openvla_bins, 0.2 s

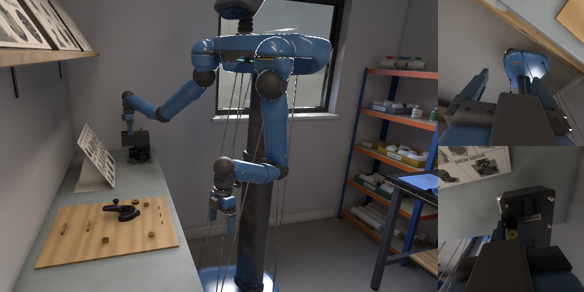R -566 -89 1816, -4 95 30, -31 -29 90, 28. L 8 288 1051, -4 95 30, -61 -26 75, 94. Base. Camera 1541, 4 -95 -30

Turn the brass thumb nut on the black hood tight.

143 128 129 128 128 128 77 128 128 128 128 128 128 255 128 128 128
